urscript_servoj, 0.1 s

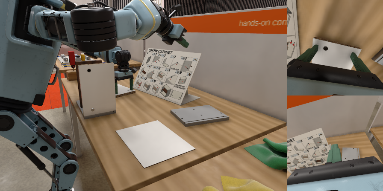R joints 97 76 -65 116 51 -51 45, 594 -389 1084, 86 7 -51, 8 -100 0, 0. L joints 86 10 -82 87 62 -91 -1, 456 -10 788, 0 0 -100, -97 -23 0, 105. Torso joints 427. Base. Camera 40 -1034 1139, 45 83 -33, 88 -48 1
servoj([1.6868, 1.3347, -1.1297, 2.0239, 0.8985, -0.8935, 0.7881]) # right
rq_move(255) # right
servoj([1.5018, 0.1750, -1.4374, 1.5205, 1.0836, -1.5815, -0.0260]) # left
rq_move(11) # left
set_torso([0.427])
set_base([0.000, 0.000, 0.0000])

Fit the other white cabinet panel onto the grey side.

servoj([1.6852, 1.3314, -1.1315, 2.0197, 0.8966, -0.8927, 0.7872]) # right
servoj([1.4560, 0.2148, -1.4460, 1.5860, 1.0473, -1.5879, 0.1876]) # left
rq_move(10) # left
